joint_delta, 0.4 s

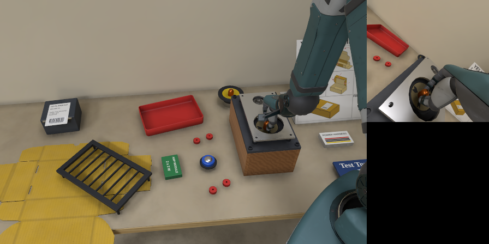R joints 44 41 132 -34 1, 404 -306 141, 5 -4 -100, 72 -70 7, 7, tips 15 31 124, 16 61 126, 6 45 63. Torso joints 795. Base. Camera 110 386 839, 49 -53 -69, -75 -66 -3

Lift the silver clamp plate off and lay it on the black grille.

R499508493503499493t504531486i505468484m500500500 B500500500
